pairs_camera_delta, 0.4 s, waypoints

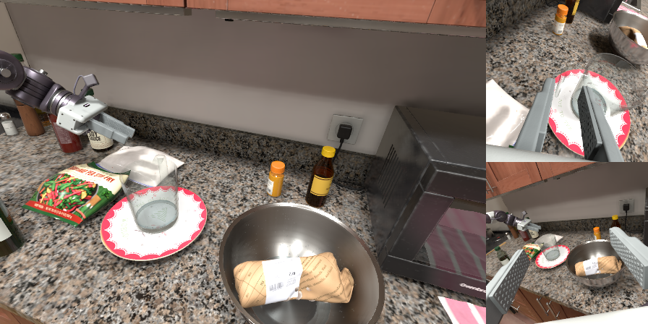R 113 100 6, -22 -47 86, 97 -5 22, 104. L -274 -60 599, 86 46 24, -2 49 -87, 29. Camera 464, 5 -84 -53

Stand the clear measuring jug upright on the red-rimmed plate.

done
